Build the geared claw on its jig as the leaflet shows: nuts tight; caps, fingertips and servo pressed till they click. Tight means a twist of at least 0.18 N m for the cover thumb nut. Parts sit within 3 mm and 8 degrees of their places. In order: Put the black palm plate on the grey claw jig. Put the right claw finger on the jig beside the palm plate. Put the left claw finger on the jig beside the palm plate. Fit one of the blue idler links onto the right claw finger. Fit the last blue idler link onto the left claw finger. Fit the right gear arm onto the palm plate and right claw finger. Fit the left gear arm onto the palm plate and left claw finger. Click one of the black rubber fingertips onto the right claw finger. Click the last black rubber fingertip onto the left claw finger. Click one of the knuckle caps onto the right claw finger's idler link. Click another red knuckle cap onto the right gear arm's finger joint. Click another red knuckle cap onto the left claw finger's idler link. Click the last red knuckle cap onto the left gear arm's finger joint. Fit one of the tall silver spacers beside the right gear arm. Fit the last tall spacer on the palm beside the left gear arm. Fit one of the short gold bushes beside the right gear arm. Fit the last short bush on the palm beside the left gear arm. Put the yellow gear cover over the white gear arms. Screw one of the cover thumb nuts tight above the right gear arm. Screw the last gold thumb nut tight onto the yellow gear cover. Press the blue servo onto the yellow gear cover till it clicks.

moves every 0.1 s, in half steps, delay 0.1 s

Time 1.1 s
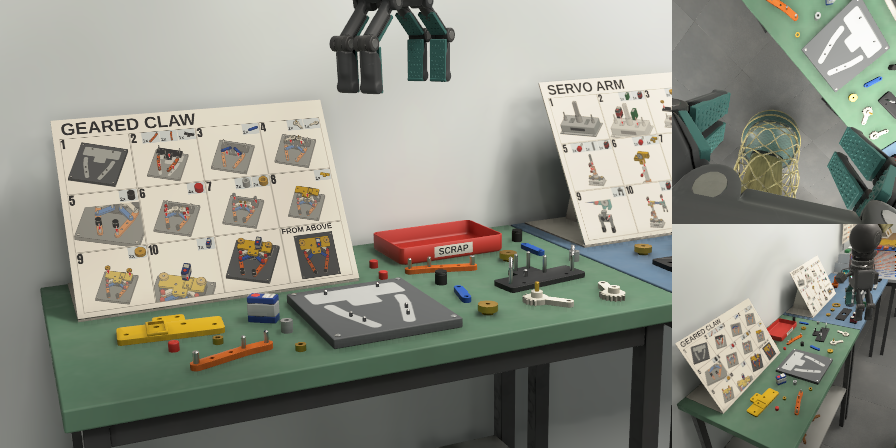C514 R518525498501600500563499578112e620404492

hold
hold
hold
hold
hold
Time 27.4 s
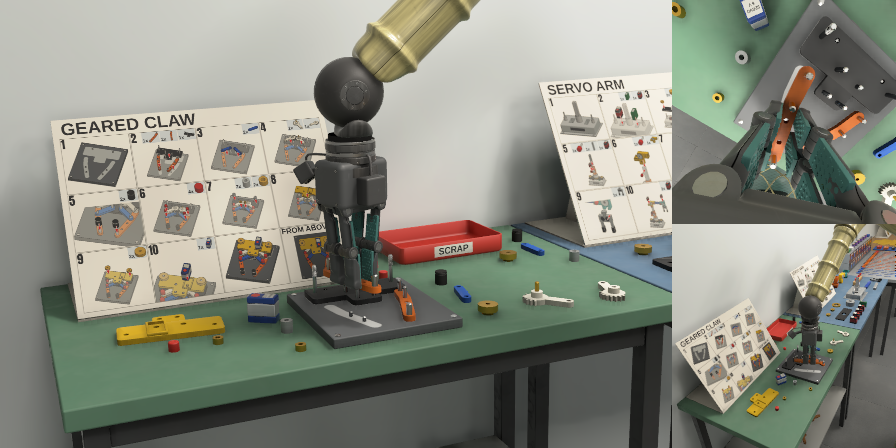C514 R505590539500600500577500564016e597454548

R499532498e490522507
R502522499e496518508
R500512500e497508502
Re497502499
hold
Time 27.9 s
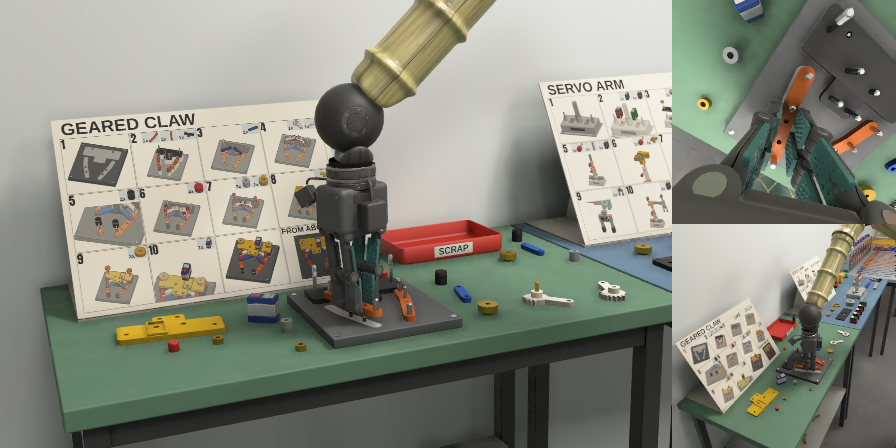C514 R505597539500600500577500564016e594459549

hold
hold
R500500500
R500504500
R500508500
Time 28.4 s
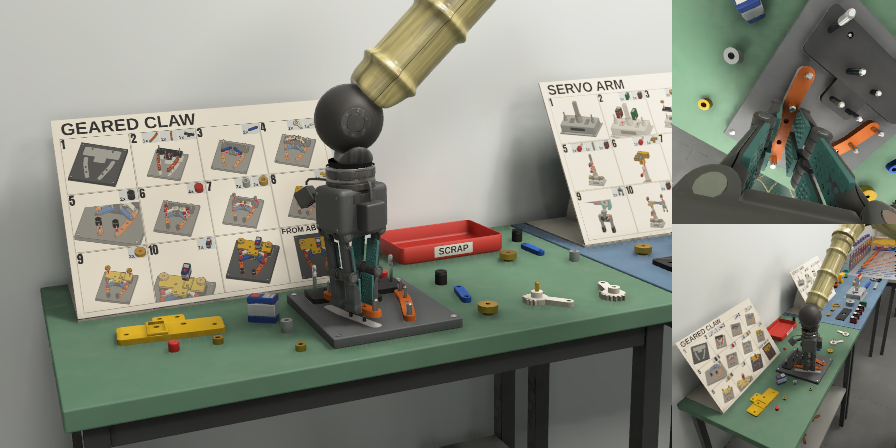C514 R505597539500600500577500564016e594459549

R500508500
R500508500
R502510499
R502510499
R500510500
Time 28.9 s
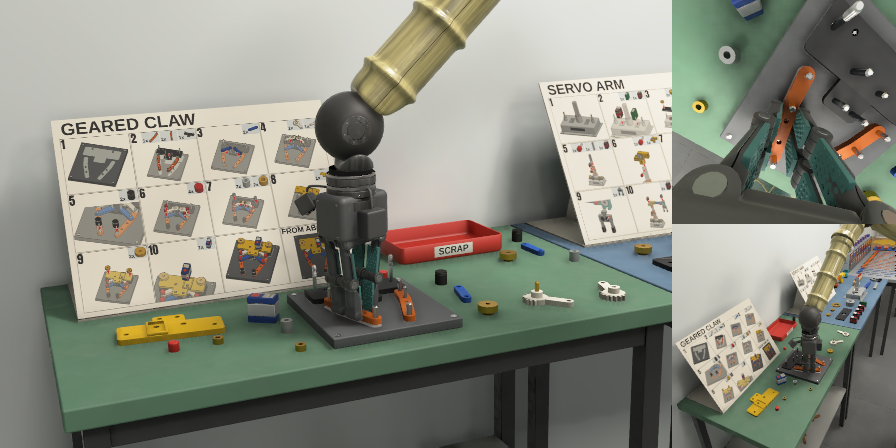C514 R505600539500600500577500564016e593460549

R500506500
R500506500500500500500
hold
R500500500
hold
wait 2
